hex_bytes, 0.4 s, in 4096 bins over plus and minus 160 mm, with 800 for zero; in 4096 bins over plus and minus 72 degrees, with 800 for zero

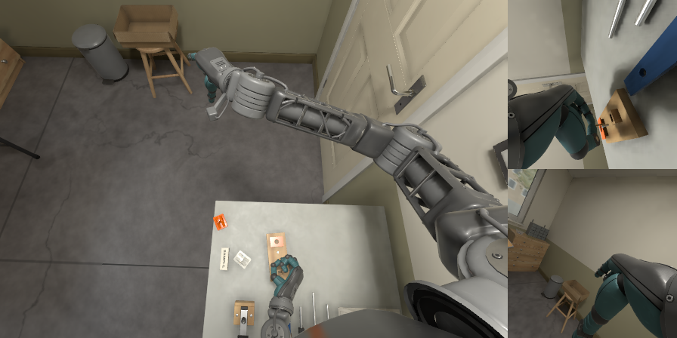R -137 481 443, -41 83 38, -41 -54 74, 72, tips 15 -12 123, 15 106 124, 6 44 75, -10 40 67. L 81 794 6, -37 54 76, -90 1 -44, 0, tips 18 -38 106, 20 -51 108, 6 -45 66, -10 -41 59. Base. Camera 844, 0 93 36, 100 0 0

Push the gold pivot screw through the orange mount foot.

8008008008008008009148049098107FD6DA80C80080080080080080063686E75C7FF84577EFFF800800800800800800800800800800800800800800800
